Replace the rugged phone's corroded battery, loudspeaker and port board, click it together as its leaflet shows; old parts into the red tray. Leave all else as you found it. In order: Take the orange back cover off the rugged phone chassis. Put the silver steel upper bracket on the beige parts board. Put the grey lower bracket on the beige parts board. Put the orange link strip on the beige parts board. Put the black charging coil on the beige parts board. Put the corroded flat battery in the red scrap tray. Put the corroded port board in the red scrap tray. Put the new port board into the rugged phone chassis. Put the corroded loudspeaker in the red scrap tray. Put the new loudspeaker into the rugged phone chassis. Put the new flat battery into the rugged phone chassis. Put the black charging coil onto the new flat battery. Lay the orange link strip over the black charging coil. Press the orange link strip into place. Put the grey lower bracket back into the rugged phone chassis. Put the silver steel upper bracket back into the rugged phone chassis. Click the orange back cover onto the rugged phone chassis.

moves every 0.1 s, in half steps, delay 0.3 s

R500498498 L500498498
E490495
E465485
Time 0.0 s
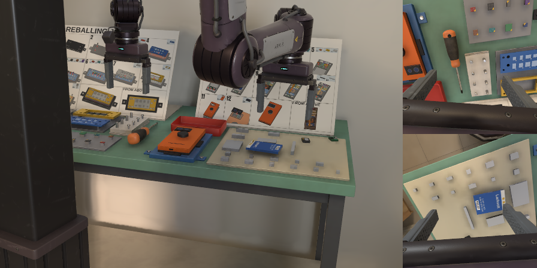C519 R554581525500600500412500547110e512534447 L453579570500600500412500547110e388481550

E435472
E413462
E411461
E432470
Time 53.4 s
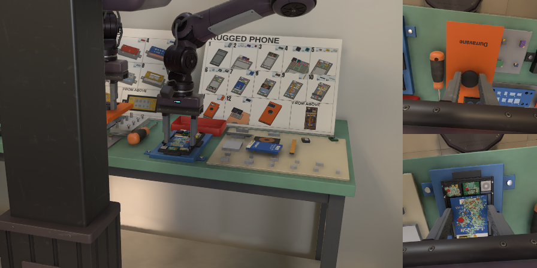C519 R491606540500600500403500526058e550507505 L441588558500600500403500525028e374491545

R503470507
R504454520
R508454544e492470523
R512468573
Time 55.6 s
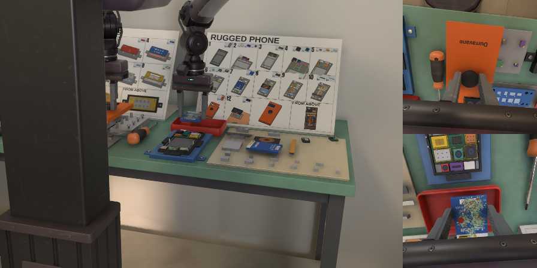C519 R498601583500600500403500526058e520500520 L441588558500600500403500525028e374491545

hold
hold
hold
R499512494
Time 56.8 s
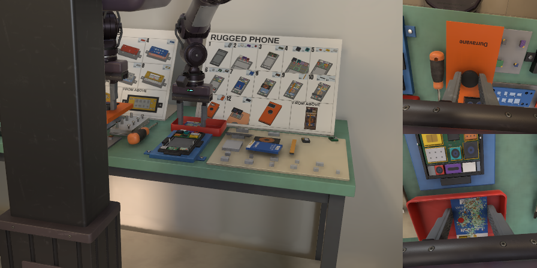C519 R498609583500600500403500526058e510503519 L441588558500600500403500525028e374491545

hold
R503494492
hold
hold
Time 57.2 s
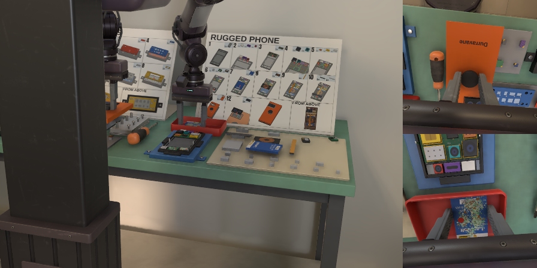C519 R498609583500600500403500526058e507503518 L441588558500600500403500525028e374491545

hold
R502496490500500500510
hold
hold
hold
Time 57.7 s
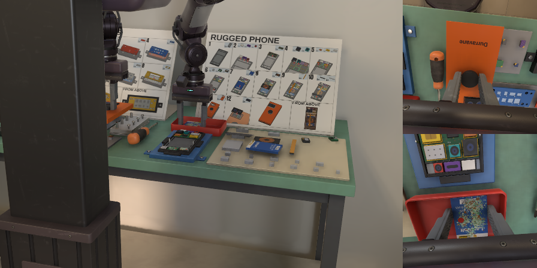C519 R498609584500600500403500526058e507503519 L441588558500600500403500525028e374491545

hold
hold
hold
R502486488
R501472487500496500500
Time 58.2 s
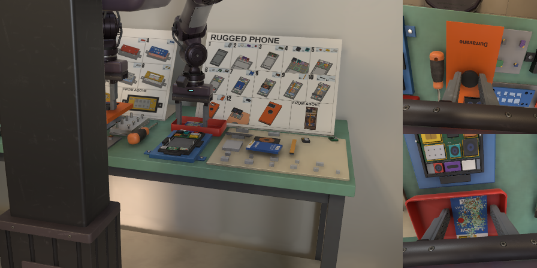C519 R498609584500600500403500526068e506503518 L441588558500600500403500525028e374491545

R503446486503478501500
R501428478501456502500
R491438454498444501500e577472493
R481458430500440500500e572482486
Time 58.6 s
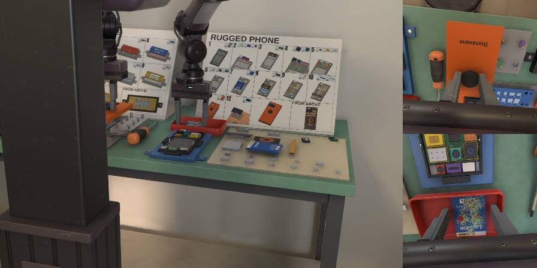C519 R498606583500600499403501525068e514501520 L441588558500600500403500525028e374491545

R478474414500434500500
R477488401498428501500
R477498397498428501500
R477498397498428501500
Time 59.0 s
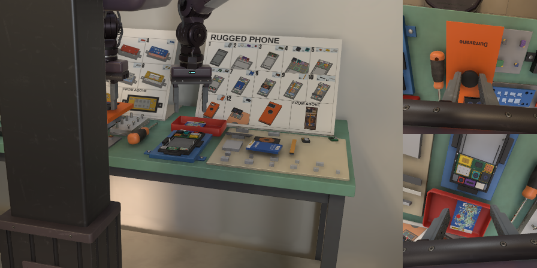C519 R496593572500600501402500481068e535494518 L441588558500600500403500525028e374491545

R477500397498426501500e527488491
R478500398500428500500
R479500407500434500500
R481500421498444501500
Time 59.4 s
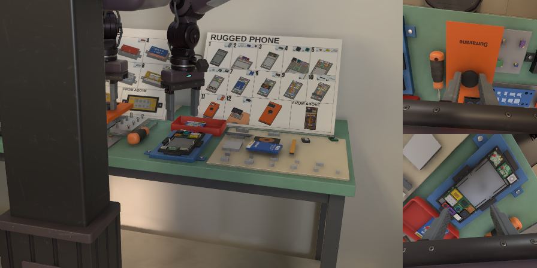C519 R491592550500600500427500431068e547492514 L441588558500600500403500525028e374491545

R487504440498460501500
R492508462500476500500
R498508479500488500500
Re500510496
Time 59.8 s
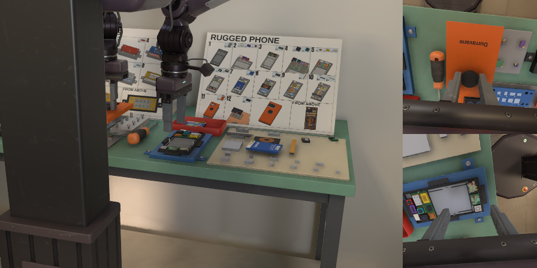C519 R487593532500600500467500406068e550491513 L441588558500600500403500525028e374491545

hold
hold
hold
hold
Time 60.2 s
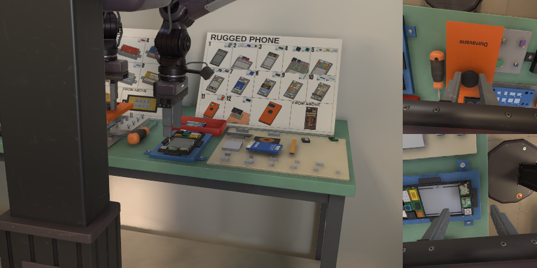C519 R486594528500600500474500403068e551492512 L441588558500600500403500525028e374491545

hold
R500500500
hold
R500500500
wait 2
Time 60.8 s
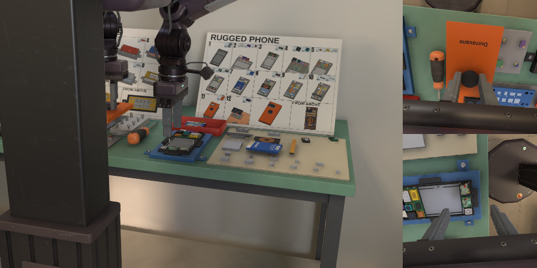C519 R486594529500600500474500403068e551492512 L441588558500600500403500525028e374491545

R501500497500500500460
R501508497500500500460
R499516498500500500460
R499520498500500500460
R500520500500500500463
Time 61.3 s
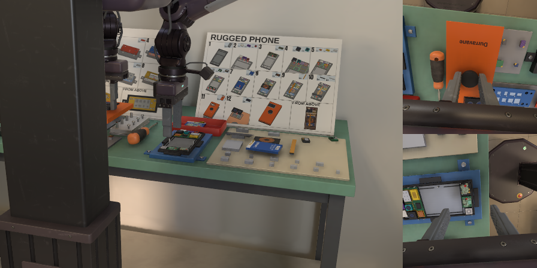C519 R486594529500600500474500403068e551492512 L441588558500600500403500525028e374491545

R500520500
R501520497
R501520497
R501520497
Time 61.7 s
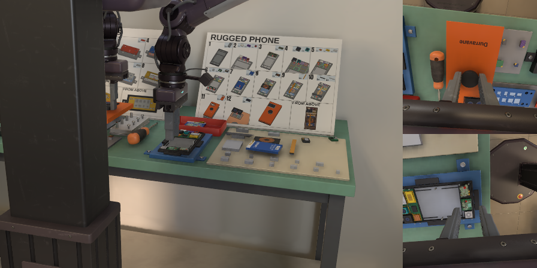C519 R486599529500600499474499403028e549495512 L441588558500600500403500525028e374491545

R501518497
R501514497
R499508498
hold
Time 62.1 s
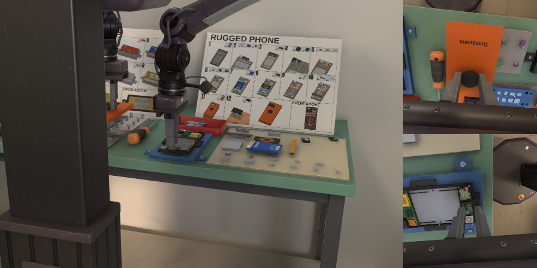C519 R486603529500600500474500403015e548497511 L441588558500600500403500525028e374491545

hold
R501500497500500500485
hold
hold
hold
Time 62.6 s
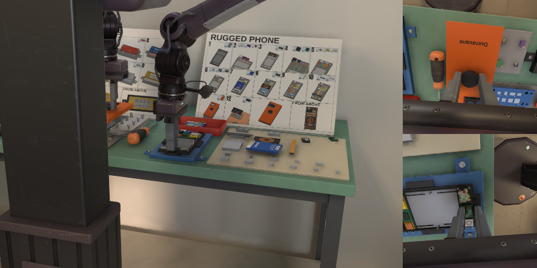C519 R486605529500600500474500403015e548498511 L441588558500600500403500525028e374491545

R501498497
R501490497
R502478499
R506462513
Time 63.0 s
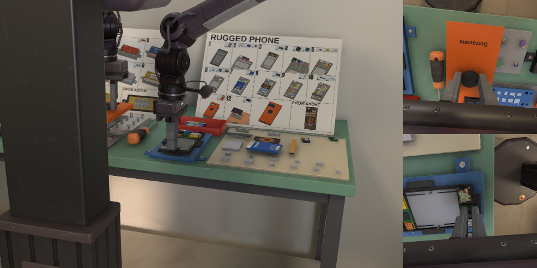C519 R486605529500600500474500403006e548498511 L441588558500600500403500525028e374491545

R514454529e509468507
R527464554e506468508
R537478576e499476509
R542490587e493484509
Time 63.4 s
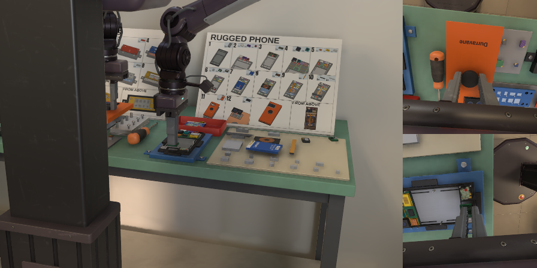C519 R487601530500600500474500403006e549496511 L441588558500600500403500525028e374491545

R541496589e486486513
R540498587e477490517
R542498587e472494516
R541498585e466498517
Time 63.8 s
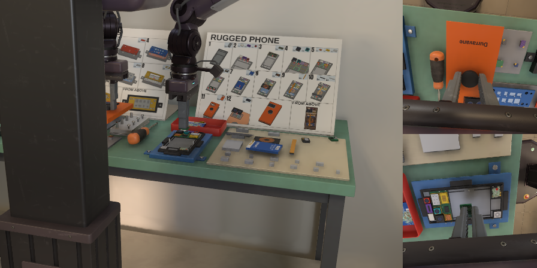C519 R494596546500600499474499403006e550490513 L441588558500600500403500525028e374491545

R539502581e456502519
R535508570e448508520
R526514554
R514518529
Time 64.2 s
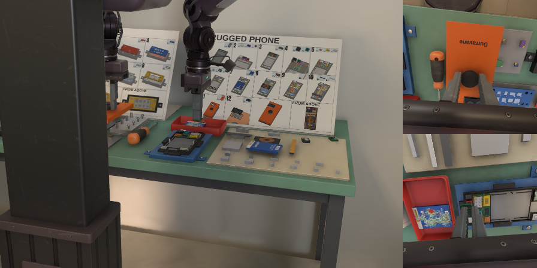C519 R503596565500600499474499403006e544489517 L441588558500600500403500525028e374491545

R506518508
R503512497
hold
hold
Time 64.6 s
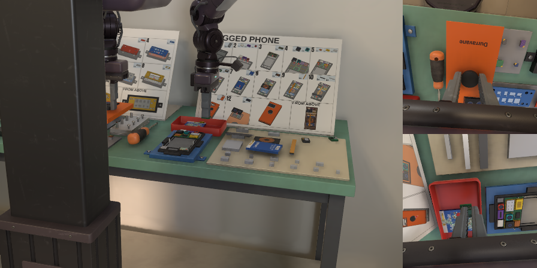C519 R509599578500600499474499403006e535491520 L441588558500600500403500525028e374491545

hold
hold
hold
hold
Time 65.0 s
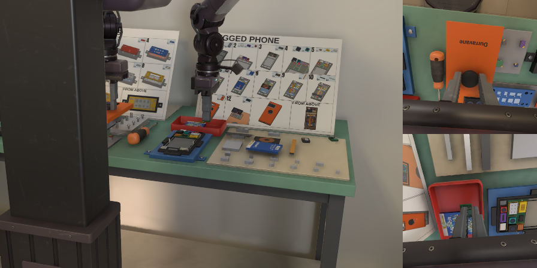C519 R509601578500600500474500403006e534492520 L441588558500600500403500525028e374491545

hold
R500498496
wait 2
R500512496
R500526496
R501528497
R501524497
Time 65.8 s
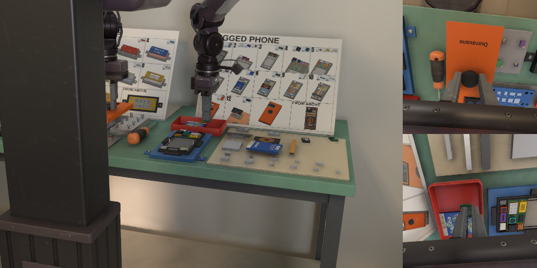C519 R509601578500600500474500403006e534492520 L441588558500600500403500525028e374491545

R503518497
R500514496
hold
hold
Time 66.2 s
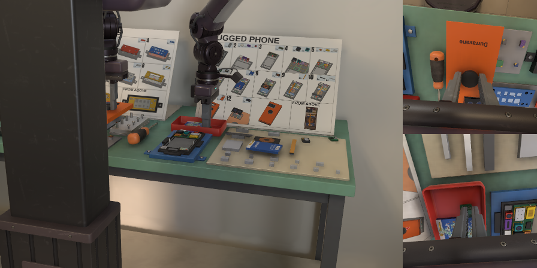C519 R509607578500600499474499403006e530496519 L441588558500600500403500525028e374491545

hold
R502500495500500500510
R502500495500500500508
hold
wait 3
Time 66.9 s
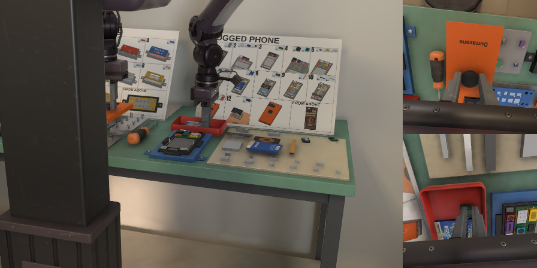C519 R509608578500600499474500403006e528497519 L441588558500600500403500525028e374491545

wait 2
R502486495
R502468495500498500500
R506442498502480499500
R513422494500460500500
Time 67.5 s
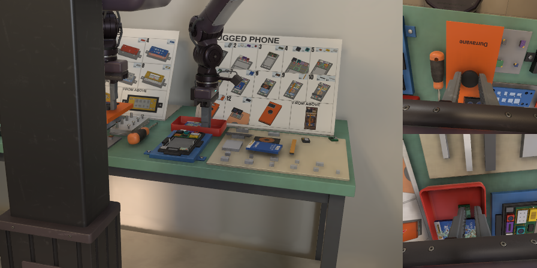C519 R509608578500600499474500403014e528497519 L441588558500600500403500525028e374491545

R543424488500448500500
R574440484501442502500e561440489
R596462480499440503500
R605476481498440501500
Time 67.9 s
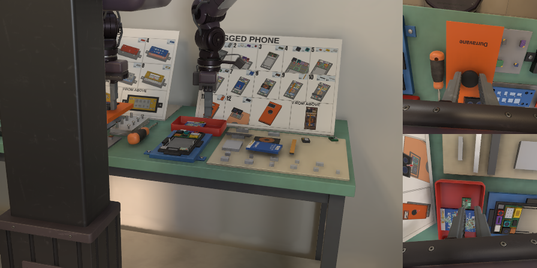C519 R511595578500600500495500400014e536489520 L441588558500600500403500525028e374491545

R605484481500440500500
R604486484500440500500e539484474
R605486481500438500500e538494473
R605484481500438500500e536502472
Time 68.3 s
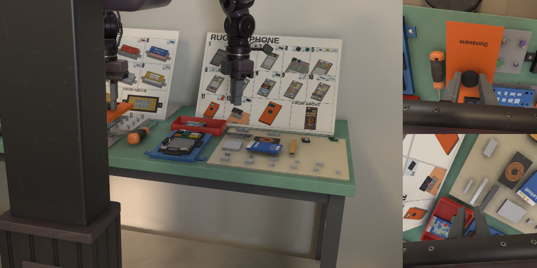C519 R532587575500600500539500408014e550478515 L441588558500600500403500525028e374491545

R605484481500440500500e530508474
R604488479500440500500e524508481
R603486482502438499500e520506481
R603486482502438499500e512504488
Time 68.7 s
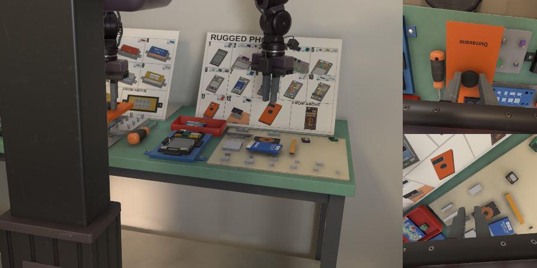C519 R555584571500600500576500436014e561474508 L441588558500600500403500525028e374491545

R603486482499438498500e501512497
R599486481499440498500e496520502
R586488483500448500500e491522508
R572488486500456500500e480522515
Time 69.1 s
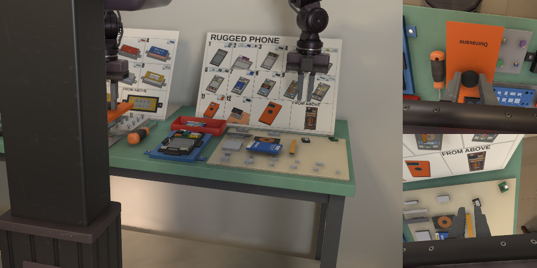C519 R579582568500600500597500477014e567475503 L441588558500600500403500525028e374491545

R548490490500470500500e479518518
R528494490500484500500e482514514
R511494495e485510511
R500496496501498497500e491510508
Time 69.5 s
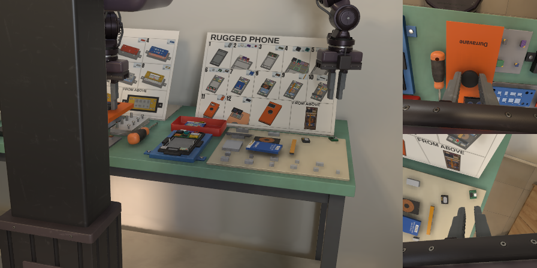C519 R598580565500600500599500513014e566478503 L441588558500600500403500525028e374491545

Re492510506
hold
hold
hold
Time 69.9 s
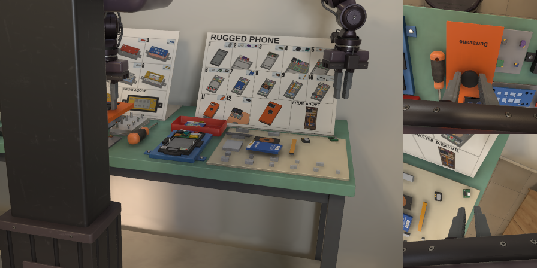C519 R600579565500600500598500518014e565479503 L441588558500600500403500525028e374491545

hold
hold
R493496494
hold
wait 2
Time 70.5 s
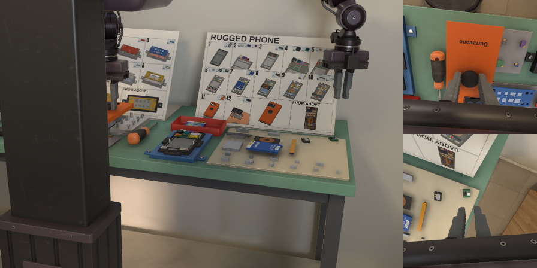C519 R600579565500600500598500518014e565479503 L441588558500600500403500525028e374491545

R494500496
R494504496e491512508 L497496499e503504503
R496512495e491520508 Le501508502
R498520494e491528508 Le499514503
R498526494e491534508 Le500518504
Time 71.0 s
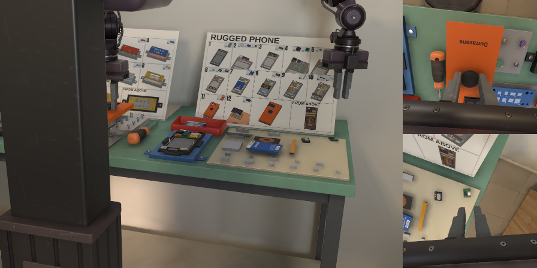C519 R600579565500600500598500518014e566479503 L441588558500600500403500525028e374491545

R496530495e491540508 Le500520504
R496532495e491542508 Le500520504
R496534495e489544509 L499498498e500520504
R496532495e489542509 Le500522504
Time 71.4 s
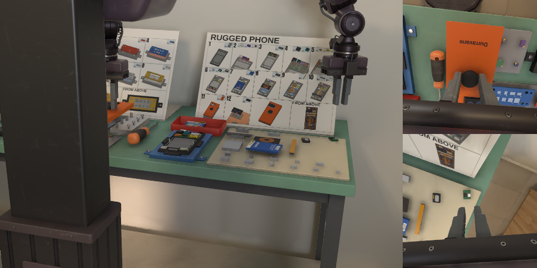C519 R600585564500600500598500518014e566484503 L441588558500600501403500525028e373494545

R496528495e491538508 Le500520504
R498524494500500500500e492534508 Le502518504
R498516494e492528508 L499500498e502514504
R496508495e491518508 Le502508506
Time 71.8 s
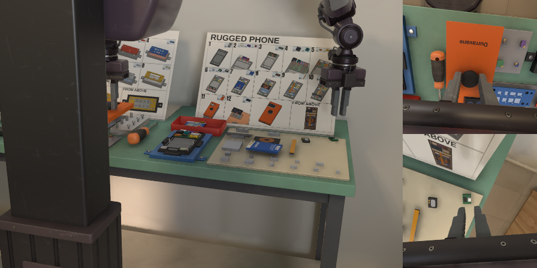C519 R600592565500600500598500518014e566492503 L441588558500600500403500525028e372498546

hold
L497500497
hold
hold
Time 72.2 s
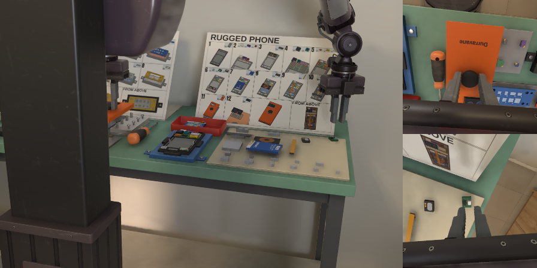C519 R600597564500600500598500518014e566496503 L441588558500600501403500525028e371501546

hold
R498516494500504500500
R497536493500508500500
R497542493500508500500
R498538494500506500500
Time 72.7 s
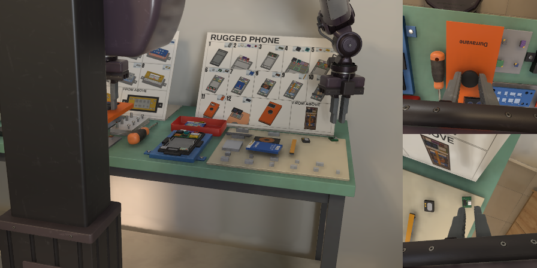C519 R600597564500600500598500518014e566496503 L441588558500600500403500525028e371501546

R496528495500504500500
R496516495
hold
R495500493
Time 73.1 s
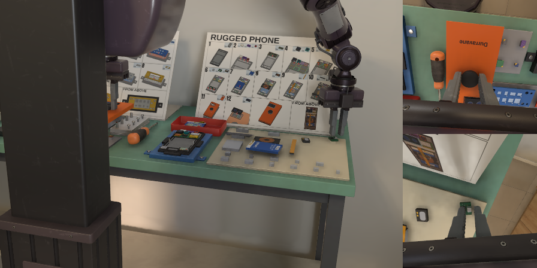C519 R600607564500600499599501512014e561504505 L441588558500600500403500525028e371501546

hold
hold
R498498494502500499486
hold
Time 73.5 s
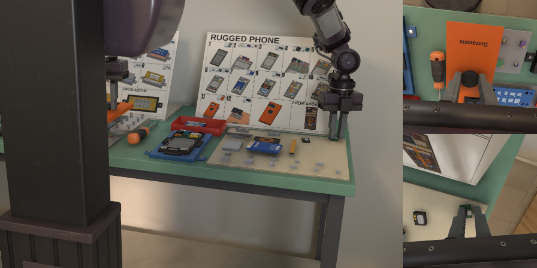C519 R600608564500600500599500512014e560506506 L441588557500600500403500525028e371501546

hold
hold
hold
hold
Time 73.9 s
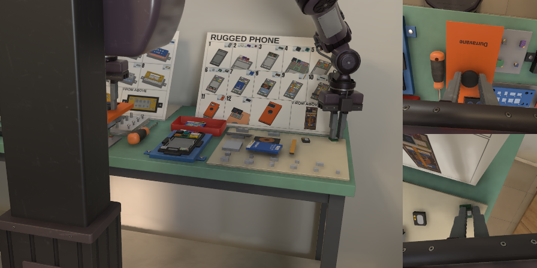C519 R600608564500600500599500512007e561506506 L441588558500600500403500525028e371501546

hold
R496488495
R494474492500502500500
R479454487498516501500
R457442481498530501500
R430452474500538500500
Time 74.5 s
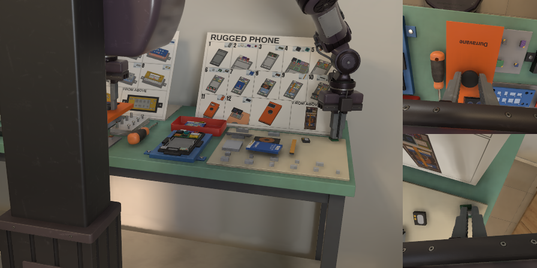C519 R600607564500600500599500512006e561505505 L441588558500600500403500525028e371501546

R406472469500544500500
R394488467500546500500
R393496468500548500500
R394498467498550501500
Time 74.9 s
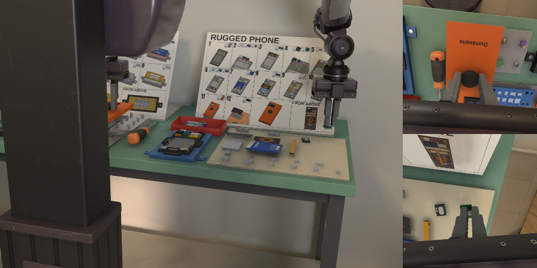C519 R592598561500600500600500492006e572495496 L441588558500600500403500525028e371501546

R394498467499548503500
R394498467501548502500
R396500466500548500500e496508506
R396500466500548500500
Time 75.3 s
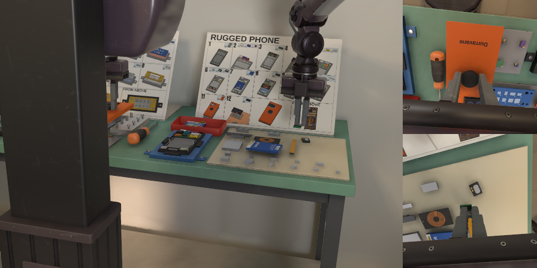C519 R569596554501600500590499457006e578495487 L441588558500600500403500525028e371501546

R397498468498550501500
R397498468498550501500
R396500466500548500500
R394500467500548500500e473512538
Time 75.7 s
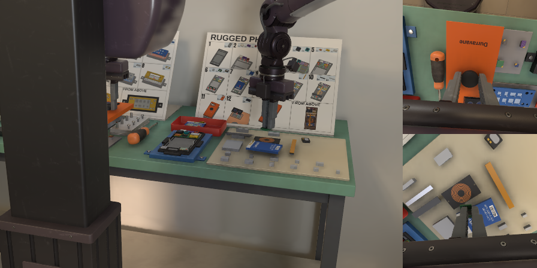C519 R546596547500600500569500428006e578498487 L441588557500600500403500525028e371501546

R397498468500550500500e465498550
R397498468500550500500e460494554
R399498467500548500500e452500555
R398500466500548500500e445496559
